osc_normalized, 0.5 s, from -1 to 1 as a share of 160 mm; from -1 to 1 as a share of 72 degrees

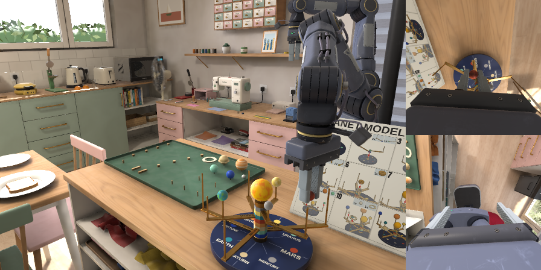R 353 -131 1247, 0 0 -100, 0 -100 0, 110. L 118 738 1016, 0 1 -100, 47 88 0, 20. Base. Camera 37 1325 1317, 47 -84 -29, -88 -48 -3

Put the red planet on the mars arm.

[-0.001, 0.002, 0.000, 0.000, 0.000, 0.000, -1.00, 0.003, -0.003, -0.078, 0.000, 0.000, 0.000, 0.75, 0.000, 0.000, 0.000]
